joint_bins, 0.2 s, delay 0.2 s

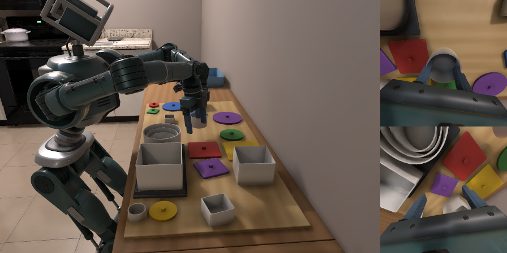R joints 114 19 -108 94 -75 78 -83, 474 -44 181, 12 -1 -99, 44 90 4, 88. L joints 100 43 -100 102 97 -85 53, 462 183 125, 0 0 -100, 9 100 0, 49. Torso joints 323. Base. Camera 570 -1016 625, -11 90 -42, 99 12 0

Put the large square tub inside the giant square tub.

118 122 127 92 123 122 75 203 135 114 135 139 138 124 154 120 128 128 128 128
